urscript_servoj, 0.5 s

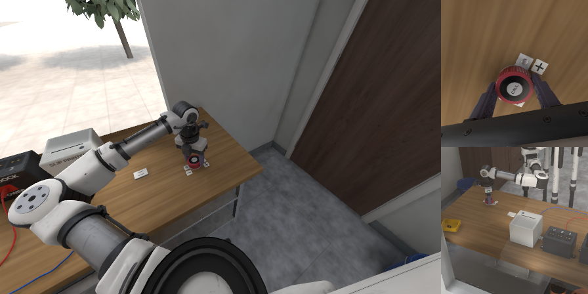R joints -58 91 80 118 -96 -98 154, 665 -6 25, 0 0 -100, -57 -82 0, 57. Torso joints 553. Base. Camera 250 -19 497, 69 -16 -70, -23 -97 0
servoj([-1.0125, 1.5885, 1.4049, 2.0604, -1.6698, -1.7099, 2.6862])
rq_move(122)
set_torso([0.553])
set_base([0.000, 0.000, 0.0000])

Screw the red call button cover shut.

servoj([-1.0182, 1.5832, 1.4014, 2.0626, -1.6666, -1.7085, 2.7271])
rq_move(81)
set_base([0.000, 0.000, 0.0001])
